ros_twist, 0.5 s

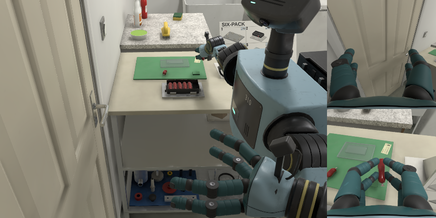R 27 -822 114, 6 -80 -60, -100 -8 0, 6, tips 19 -11 131, 19 11 131, -19 12 131, -19 -12 131. L 326 337 473, 78 -62 -7, -62 -78 -5, 112, tips 19 66 131, 19 -66 131, -19 -66 131, -19 66 131. Base. Camera 422 668 817, -10 -82 -57, -99 13 -1

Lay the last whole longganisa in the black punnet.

right_twist: {linear: {x: 0.063, y: 0.163, z: 0.118}, angular: {x: 0.28, y: 0.03, z: -0.16}}
right_gripper: {position: 0.007}
right_thumb: {thumb_x: 0.000, thumb_y: 0.000, thumb_z: 0.000}
right_index: {index_x: 0.000, index_y: 0.000, index_z: 0.000}
right_middle: {middle_x: 0.000, middle_y: 0.000, middle_z: 0.000}
right_ring: {ring_x: 0.000, ring_y: 0.002, ring_z: 0.000}
left_twist: {linear: {x: 0.000, y: 0.000, z: 0.000}, angular: {x: 0.00, y: 0.00, z: 0.00}}
left_gripper: {position: 0.112}
left_thumb: {thumb_x: 0.000, thumb_y: 0.000, thumb_z: 0.000}
left_index: {index_x: 0.000, index_y: 0.000, index_z: 0.000}
left_middle: {middle_x: 0.000, middle_y: 0.000, middle_z: 0.000}
left_ring: {ring_x: 0.000, ring_y: 0.000, ring_z: 0.000}
cmd_vel: {linear: {x: 0.000, y: 0.000}, angular: {z: 0.000}}
